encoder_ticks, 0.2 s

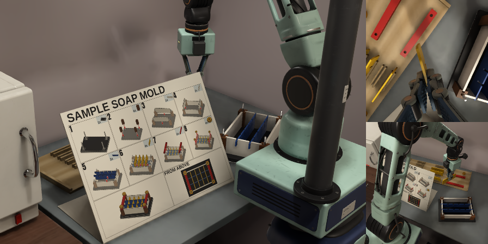R joints 7 28 -10 105 7 47 14, 491 -123 161, 0 1 -100, -57 -82 0, 3. Torso joints 427. Base. Camera -543 996 796, 62 -65 -43, -71 -70 3
2130,2368,1936,3243,2123,2588,2212,3,427,0,0,2048

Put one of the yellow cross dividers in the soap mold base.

2219,2315,1974,3330,2083,2556,1953,0,427,0,0,2048
